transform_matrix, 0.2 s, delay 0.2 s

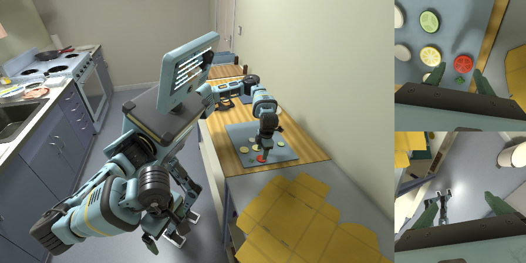R 379 -412 255, 0 0 -100, 0 -100 0, 110. L 486 228 58, -1 0 -100, 59 -80 0, 67. Base. Camera 613 -578 823, -43 65 -62, 86 52 -6
right matrix: 1.000 0.000 -0.001 0.379 0.000 -1.000 0.000 -0.412 -0.001 0.000 -1.000 0.255; gripper: 0.110
left matrix: 0.805 0.594 -0.007 0.486 0.594 -0.805 0.001 0.228 -0.005 -0.004 -1.000 0.058; gripper: 0.067
base: 0.000 0.000 0.000

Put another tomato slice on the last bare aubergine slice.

right matrix: 1.000 0.000 0.000 0.378 0.000 -1.000 0.000 -0.411 0.000 0.000 -1.000 0.256
left matrix: 0.805 0.594 0.000 0.489 0.594 -0.805 -0.003 0.224 -0.002 0.002 -1.000 0.040
